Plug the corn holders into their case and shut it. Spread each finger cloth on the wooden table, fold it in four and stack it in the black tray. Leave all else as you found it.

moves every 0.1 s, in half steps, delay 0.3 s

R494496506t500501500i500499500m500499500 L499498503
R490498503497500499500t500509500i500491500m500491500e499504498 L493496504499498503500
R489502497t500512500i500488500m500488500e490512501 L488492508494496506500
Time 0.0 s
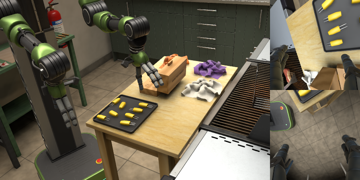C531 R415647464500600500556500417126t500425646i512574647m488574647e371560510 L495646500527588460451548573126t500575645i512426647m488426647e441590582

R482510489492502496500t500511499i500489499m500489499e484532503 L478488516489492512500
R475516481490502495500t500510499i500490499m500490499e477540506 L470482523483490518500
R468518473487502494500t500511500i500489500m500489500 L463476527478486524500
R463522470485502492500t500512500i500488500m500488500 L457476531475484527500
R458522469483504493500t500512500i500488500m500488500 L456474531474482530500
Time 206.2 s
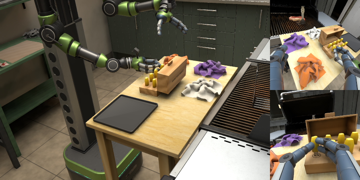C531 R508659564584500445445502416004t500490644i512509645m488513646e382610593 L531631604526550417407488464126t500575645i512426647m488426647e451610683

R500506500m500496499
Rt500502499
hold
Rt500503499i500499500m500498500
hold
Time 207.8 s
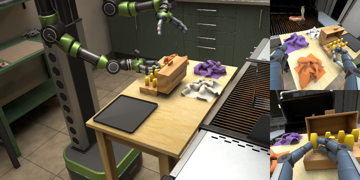C531 R508661564584500445445502416013t500485644i512514645m488516646e383610592 L531631604526550417407488464126t500575645i512426647m488426647e451610683

hold
hold
R494498502 L499496496500500494500t500492500i500509500m500509500
R491498505 L499494490501502485500t500488500i500512500m500512500
R486498509 L499490479503504476500t500489500i500511500m500511500
R481496513 L499486471504504467500t500489500i500511500m500511500
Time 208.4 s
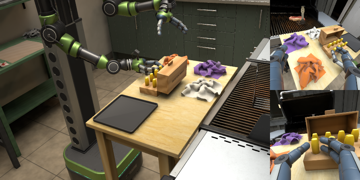C531 R508661564584500445445502416024t500479645i512520646m488520647e383610592 L531631604526550417407488464126t500575646i512426647m488426647e451610683

R475492514 L499486465503506465500t500489500i500511500m500511500
R470490518 L500486462503508463500t500489500i500511500m500511500
R461482521502500499500 L498486456503512459500t500489500i500511500m500511500
R452478522504500501500 L498486450505514456500t500489500i500511500m500511500
R449474511512498504500 L495486445504516454500t500489500i500511500m500511500
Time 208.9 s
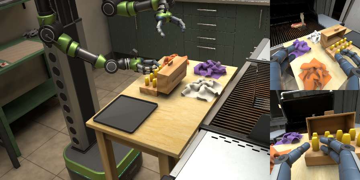C531 R505660566584501445445502416024t500479645i512520646m488520647e380610593 L532629599532546417406507467093t500556646i512446647m488446647e450610683

R451474497517496507500 L493486441504518454500t500489500i500511500m500511500
R451474480521496508500 L493488439504520454500t500489500i500512500m500512500
R454474469521494508500 L492490437504522454500t500488500i500512500m500512500
R455472458522494510500 L492490437505524456500t500488500i500512500m500512500
R457472451521492514500 L492492437503524457500t500497499i500502499m500502499
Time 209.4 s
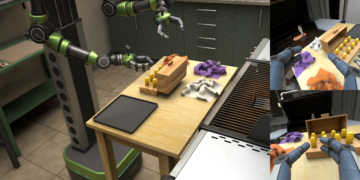C531 R496656568584507447446506416024t500479645i512520646m488520647e368608595 L531627588537538415410537478060t500539646i512462647m488462647e451610681

R458472444522494516500 L492492437503526457500t500489497i500508498m500508498
R461474439521494518500 L490494438503528459500t500496500i500504500m500504500
R463476438519494519500 L489494441504528461500t500496500
R469480443516494518500 L489496449506530460500t500499500i500501500m500501500
R478488459511498513500 L495498466506532462500t500485495i500512497m500512497
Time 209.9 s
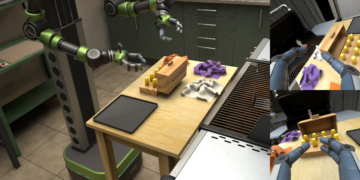C531 R487650559586522453450516415024t500479645i512520646m488520647e359606603 L530625574532529410424564494033t500525644i512475646m488475646e456609677

L496498482507534464500t500499500i500502500m500502500
R496496493 L500498494507534464500t500494499i500506499m500506499
R497496499501500502500 L500498500507534464500t500507503i500496502m500496502
L501498502507534464500i500497501m500497501
R497498499 L501498502507534464500
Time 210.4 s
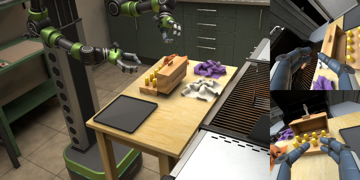C531 R482648550584534458450518415024t500479645i512520646m488520647e362606610 L529624566516525405447584513019t500518644i512482646m488482646e462607670

L500498500507534464500
R497498499 L500498500507534464500
L500498500507534464500
L500498500507534464500
R498498501 L500496500508534466500
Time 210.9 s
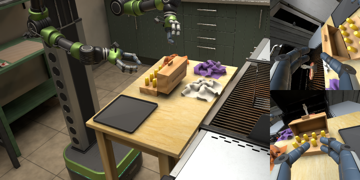C531 R482647549584535458450518415024t500479645i512520646m488520647e362606610 L529624566501527404473593526026t500522646i512479647m488479647e466606668

L500498500508534466500
R497498499 L499496498507534464500
L499496498506532467500
L500498500505522475500
hold
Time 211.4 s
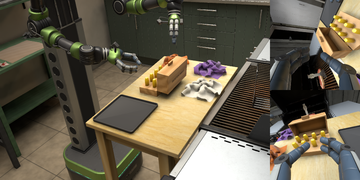C531 R482647549584535458450518415024t500479645i512520646m488520647e362606610 L529624565483535408508594534026t500522646i512479647m488479647e470604664

hold
hold
hold
R498498501501500502500 L498498501503512489500
L497498499505522477500
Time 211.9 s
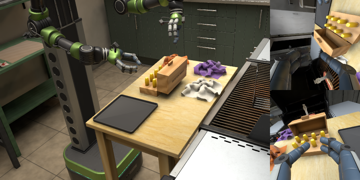C531 R482647549584535458450518415024t500479645i512520646m488520647e363606610 L529624565479539410521591535026t500522646i512479647m488479647e471603663

R497498499 L499496498506530468500
L499498498507532464500
R497498499502500499500 L499496498507534464500
L499496498507534464500
L497496499507534464500
R498498501 L497498499507534464500
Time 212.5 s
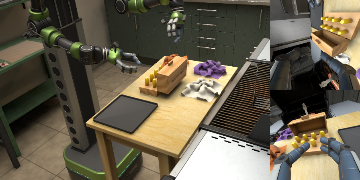C531 R482647549584536458450518415024t500479645i512520646m488520647e363606610 L529624565471546416543585532026t500522646i512479647m488479647e473602660

L497496499505534465500
R497498499 L499496498505534465500
L499496498507534464500
R496496495501498502500 L499496496507534464500
R493490477505498509500 L494496481510534465500
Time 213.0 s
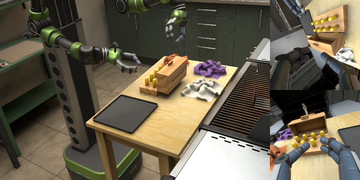C531 R482647549584536459450519415024t500479645i512520646m488520647e363606610 L529624565466557426567570523026t500522646i512479647m488479647e474601658

R488482456511496515500 L491498465512536467500
R485478435515498520500 L488498451515536468500
R486478425517498526500 L488500445517536469500
R490478419518498528500 L488500443517534469500
R492478418518500530500 L486502446517534469500
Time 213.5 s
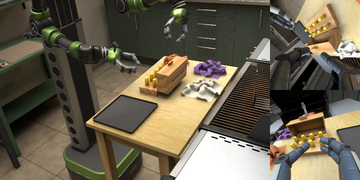C531 R481646545583540461451519415024t500479645i512520646m488520647e365606610 L528624562465570439586550507026t500522646i512479647m488479647e474600654

R499478420516502530500 L485502448518534471500
R504478423516504530500 L484504451518536471500
R513480424516506530500 L485506454520534470500
R520482426517506532500 L486508458519534468500
R527484428517508532500 L485510461522534470500
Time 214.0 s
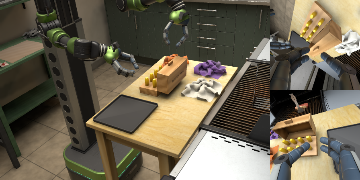C531 R479642527572561468447520417024t500479645i512520646m488520647e379610598 L526625550469586459595528487026t500522646i512479647m488479647e476593641

R534486430517510532500 L486512465522534470500
R541488434515512533500 L486514469522534470500
R550490439515512533500 L487514473522532470500
R556492446514514531500 L486516477522530470500
R558492453515514527500 L487516481520528472500
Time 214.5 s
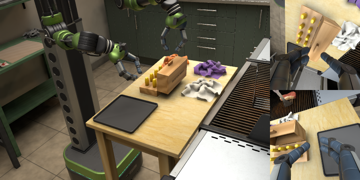C531 R484639512555580474439517423024t500479645i512520646m488520647e393609580 L523628541481596480593512466026t500522646i512479647m488479647e474587631

R551494464512514523500 L490516489518524477500
R542496476508512518500 L494512494513518483500
R527498487 L495506497507512489500
L496502501
L497500505501502497500
